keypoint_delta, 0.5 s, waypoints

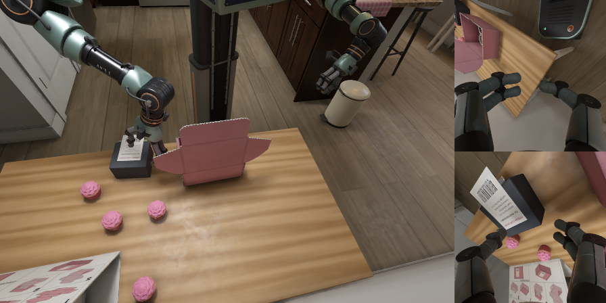R -232 598 419, -34 94 -9, 85 27 -45, 77, tips 0 -48 146, 12 47 146, -12 47 146. L 391 530 676, -48 82 -32, 68 58 46, 26, tips 0 22 129, 12 -21 130, -12 -21 130. Base. Camera 1506, 5 81 59, 100 -6 0

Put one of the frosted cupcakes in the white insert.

R451512392493491511479496492t500500500i500500500m500500500 L500500499503503503497498499t500501500i500500500m500500500 B500500500
